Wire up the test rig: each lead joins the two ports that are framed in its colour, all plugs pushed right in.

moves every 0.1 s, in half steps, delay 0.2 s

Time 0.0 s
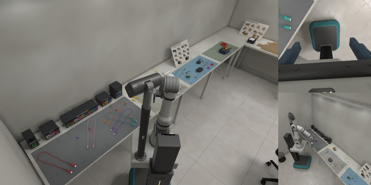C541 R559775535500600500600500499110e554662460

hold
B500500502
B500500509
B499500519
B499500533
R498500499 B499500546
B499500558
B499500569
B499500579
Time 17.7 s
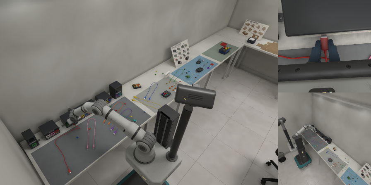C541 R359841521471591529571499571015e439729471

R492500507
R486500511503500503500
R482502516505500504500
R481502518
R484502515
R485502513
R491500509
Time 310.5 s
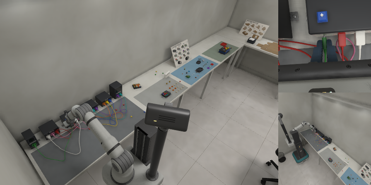C541 R352841514470591529570500571009e417722454

hold
R491500509502500501500
R496498505500500500500
R497498503
hold
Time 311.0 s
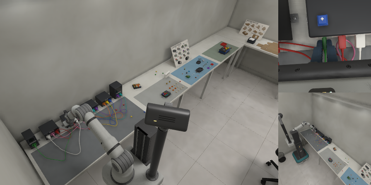C541 R351841515471591529570500571009e417723454

hold
R499498502
R500498500500500500510
hold
hold
hold
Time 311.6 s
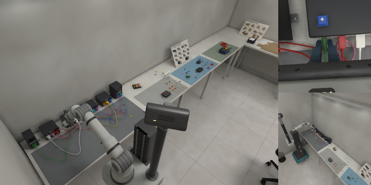C541 R351841515471591529570500571019e417723454

R501496498
R504476495
R510454489500500500505
R524436476
R539430463500500500512
R545440455
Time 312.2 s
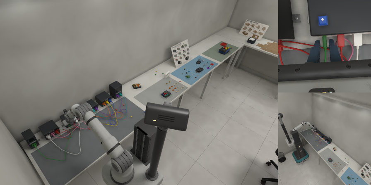C541 R352835514470591529570500571022e420715451

R542458458500500500504
R514468484
R484468515
R458470544
R445474558
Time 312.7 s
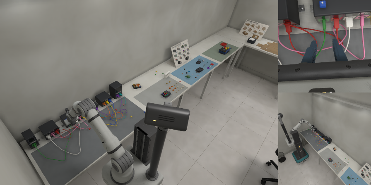C541 R360822506470591530570500571035e425703445

R446480554
R459486541
R477492520
R492496507
hold
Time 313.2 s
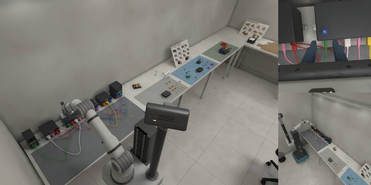C541 R349817517470591529570500571035e422710449

hold
R490518511500498500494
R482538520500498500490
R481552522500498500500
R484548517502498501500
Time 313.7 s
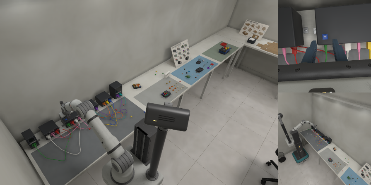C541 R346820520470591529570500572026e420715451

R492534507
R497520503
hold
hold
R501500498500500500484
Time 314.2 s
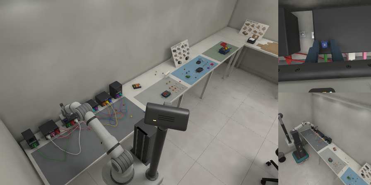C541 R344828522470591529569500572025e418721454

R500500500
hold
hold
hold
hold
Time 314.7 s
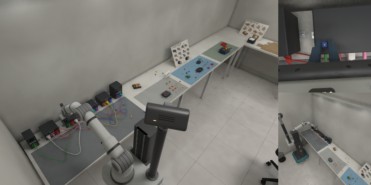C541 R344828522470591529569500572014e418722454

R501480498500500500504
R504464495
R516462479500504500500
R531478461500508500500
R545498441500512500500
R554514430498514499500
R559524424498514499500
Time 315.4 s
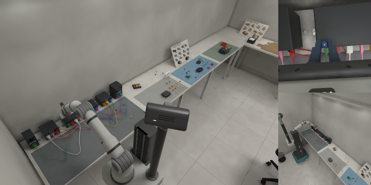C541 R348822517470590531572500570015e421711449

R561528425500510500500
R554526430500508500500
R546522438
R540520446498504499500
R536518455
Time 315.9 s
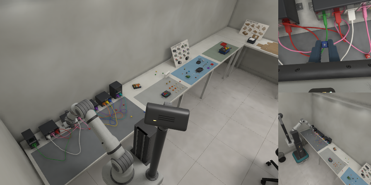C541 R363827499473590534578500562014e423702442

R531514461500502500500
R528514464500502500500
R526514463500502500500
R527512466500502500500
R525512470
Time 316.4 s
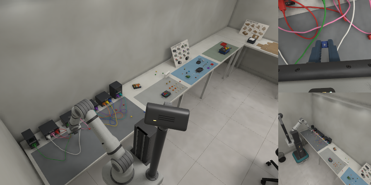C541 R371832488474591533579500561014e424699439

R516508481
R506504492
hold
hold
R493514510
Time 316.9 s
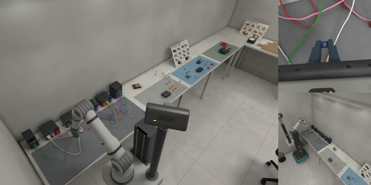C541 R375833482475591534580500561014e424698438

R487530518
R482546525
R481552527
R486550520
R492540512
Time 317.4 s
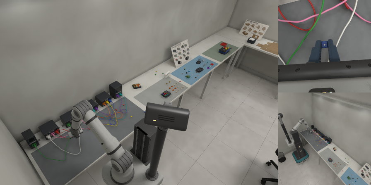C541 R373840486475591533580500561014e420706442

R498526504
R500514500
hold
hold
hold
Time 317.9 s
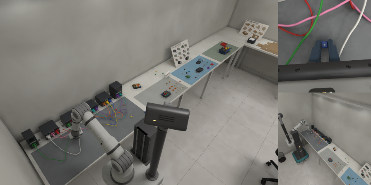C541 R371848488475591534580500561014e417711445

R500500500500502500510
R498496499500502500508
R500476496
R503452495500500500511
R507434494
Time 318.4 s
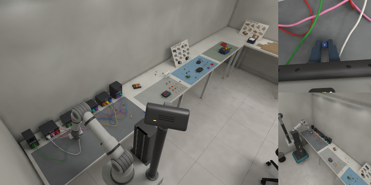C541 R371848488475591534580500560019e417711445

R507428494
R507426494500500500510
R505426494
R504428495
R506434496500498500505
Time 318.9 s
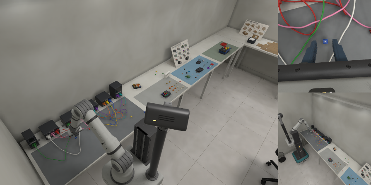C541 R372832487475590534580500560038e424699439

R506442496
R503458497
R501480498
hold
hold
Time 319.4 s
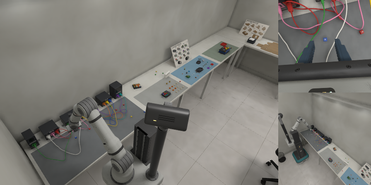C541 R374816486474590534580500561045e432688433

hold
hold
hold
hold
hold
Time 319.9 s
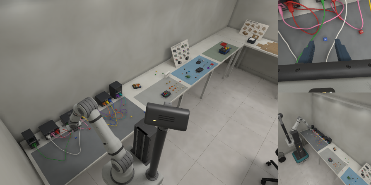C541 R374816486474590534580500561045e432688433

hold
hold
hold
hold
hold
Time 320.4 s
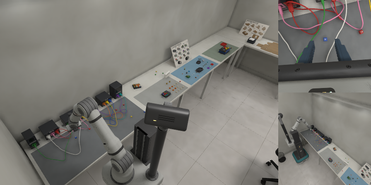C541 R374816486474590534580500561045e432688433

done
